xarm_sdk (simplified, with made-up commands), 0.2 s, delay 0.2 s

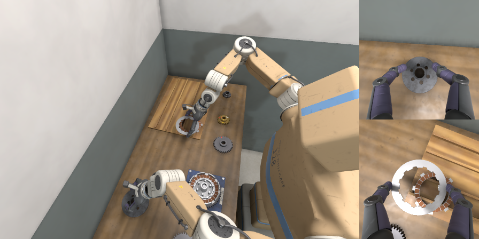R 453 -290 83, 43 8 -90, 19 -98 0, 115, tips 0 -66 147, 0 66 147. L 640 104 86, 64 1 -77, 2 -100 0, 54, tips 0 36 146, 0 -35 147. Base. Camera 360 302 896, 14 -60 -79, -99 -16 -5
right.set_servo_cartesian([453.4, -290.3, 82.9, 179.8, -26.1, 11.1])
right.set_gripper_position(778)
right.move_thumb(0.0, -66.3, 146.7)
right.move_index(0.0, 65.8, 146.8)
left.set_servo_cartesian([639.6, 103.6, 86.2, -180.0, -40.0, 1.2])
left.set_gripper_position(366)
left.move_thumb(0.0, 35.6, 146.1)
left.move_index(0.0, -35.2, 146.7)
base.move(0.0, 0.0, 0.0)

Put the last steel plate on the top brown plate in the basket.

right.set_servo_cartesian([416.5, -191.3, 92.5, 180.1, -25.9, 21.8])
right.set_gripper_position(680)
right.move_thumb(0.0, -56.5, 148.6)
right.move_index(0.0, 50.9, 149.4)
left.set_servo_cartesian([639.4, 103.5, 86.3, -180.0, -40.1, 1.2])
left.set_gripper_position(365)
left.move_thumb(0.0, 35.1, 146.0)
left.move_index(0.0, -35.6, 146.8)
base.move(0.1, 0.0, 0.0)
